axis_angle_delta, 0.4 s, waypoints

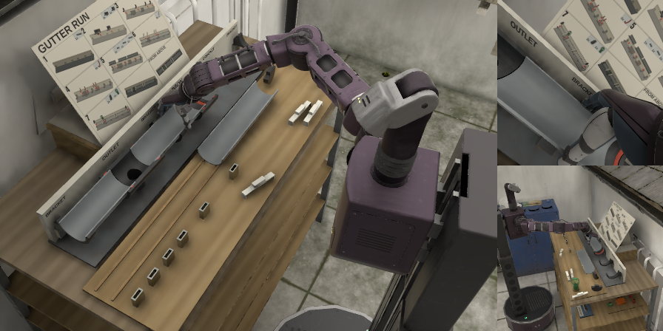R 618 -296 95, 0 3 -100, 98 -19 0, 79, tips 12 -9 104, 18 84 105, 3 82 105, -10 83 102, -23 76 91. Base. Camera 127 654 1116, 18 -63 -75, -96 -29 2

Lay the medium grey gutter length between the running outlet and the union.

position: 0.0 0.0 -0.2; rotation: -0.59 -0.36 -0.72 0.7; gripper: 6.3; thumb: 0.0 2.2 0.3; index: 0.0 -0.8 0.2; middle: 0.0 -1.1 0.0; ring: 0.1 -0.4 0.1; little: 0.0 0.2 -0.1
base: 0.0 0.0 0.0
